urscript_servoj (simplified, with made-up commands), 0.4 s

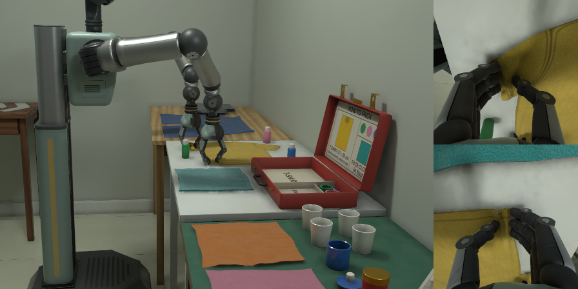R joints 105 26 -128 104 -56 6 -12, 507 -153 799, 1 1 -100, -100 6 -1, 15, tips 0 -20 145, 23 16 147, 0 13 147, -23 13 147. L joints 101 22 -121 110 -62 1 -7, 457 96 799, 1 0 -100, 100 -5 1, 21, tips 0 19 145, 23 -18 147, 0 -19 146, -23 -15 147. Torso joints 679. Base. Camera 152 -1983 1312, 19 95 -24, 98 -19 3
right: servoj([1.8397, 0.4576, -2.2404, 1.8149, -0.9721, 0.0989, -0.2024])
right: rq_move(224)
right: set_thumb([0.000, -0.020, 0.145])
right: set_index([0.023, 0.016, 0.147])
right: set_middle([0.000, 0.013, 0.147])
right: set_ring([-0.023, 0.013, 0.147])
left: servoj([1.7655, 0.3855, -2.1033, 1.9253, -1.0779, 0.0088, -0.1217])
left: rq_move(213)
left: set_thumb([0.000, 0.019, 0.145])
left: set_index([0.023, -0.018, 0.147])
left: set_middle([0.000, -0.019, 0.146])
left: set_ring([-0.023, -0.015, 0.147])
set_torso([0.679])
set_base([0.000, 0.000, 0.0000])

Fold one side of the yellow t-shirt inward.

right: servoj([1.8329, 0.4510, -2.2420, 1.7880, -0.9704, 0.1139, -0.2180])
right: rq_move(255)
right: set_thumb([0.000, -0.013, 0.145])
right: set_index([0.023, 0.008, 0.147])
right: set_middle([0.000, 0.004, 0.147])
right: set_ring([-0.023, 0.004, 0.147])
left: servoj([1.7615, 0.3824, -2.1052, 1.9063, -1.0739, 0.0120, -0.1373])
left: rq_move(242)
left: set_thumb([0.000, 0.011, 0.145])
left: set_index([0.023, -0.011, 0.147])
left: set_middle([0.000, -0.012, 0.146])
left: set_ring([-0.023, -0.007, 0.147])
